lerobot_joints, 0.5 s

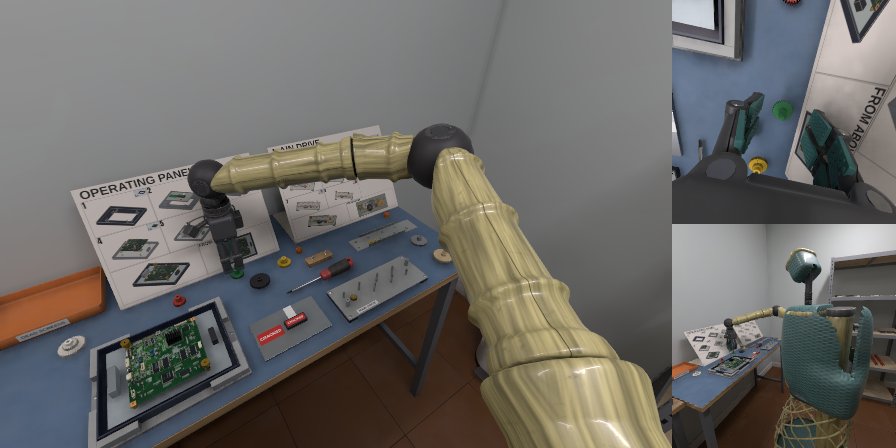R joints 103 21 74 89 102 79 -32, 792 33 66, 0 0 -100, 99 12 0, 60. Torso joints 589. Base. Head -20 35. Camera 133 -30 604, 77 -27 -58, -33 -94 0
{"j1.pos": 102.6, "j2.pos": 21.4, "j3.pos": 73.5, "j4.pos": 89.0, "j5.pos": 102.0, "j6.pos": 78.6, "j7.pos": -32.3, "grip.pos": 54, "t1.pos": 589.2, "forward.pos": 0.0, "left.pos": 0.0, "turn_left.pos": 0.0, "pan.pos": -19.5, "tilt.pos": 35.5}

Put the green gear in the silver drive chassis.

{"j1.pos": 101.1, "j2.pos": 21.7, "j3.pos": 72.4, "j4.pos": 89.4, "j5.pos": 100.6, "j6.pos": 76.8, "j7.pos": -32.2, "grip.pos": 19, "t1.pos": 589.2, "forward.pos": 0.0, "left.pos": 0.0, "turn_left.pos": 0.0, "pan.pos": -19.5, "tilt.pos": 35.5}
